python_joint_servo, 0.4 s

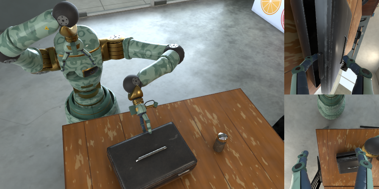R joints 151 15 -85 75 133 -115 -19, 357 -13 1036, 0 0 -100, 0 100 0, 83, tips 0 -50 96, 0 49 97. L joints 117 52 -93 118 -135 73 78, 544 157 850, 84 4 -54, 54 7 84, 44, tips 0 27 96, 0 -28 97. Torso joints 129. Camera 979 -5 1509, -66 22 -72, 32 95 0
right.servo_j([2.643, 0.270, -1.486, 1.310, 2.314, -2.012, -0.324])
right.gripper.move(0.083)
right.move_thumb(0.000, -0.050, 0.096)
right.move_index(0.000, 0.049, 0.097)
left.servo_j([2.049, 0.911, -1.629, 2.051, -2.352, 1.273, 1.364])
left.gripper.move(0.044)
left.move_thumb(0.000, 0.027, 0.096)
left.move_index(0.000, -0.028, 0.097)
torso.move(0.129)

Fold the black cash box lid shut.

left.servo_j([1.995, 0.921, -1.645, 2.084, -2.420, 1.267, 1.408])
left.gripper.move(0.028)
left.move_thumb(0.000, 0.026, 0.096)
left.move_index(0.000, -0.022, 0.096)
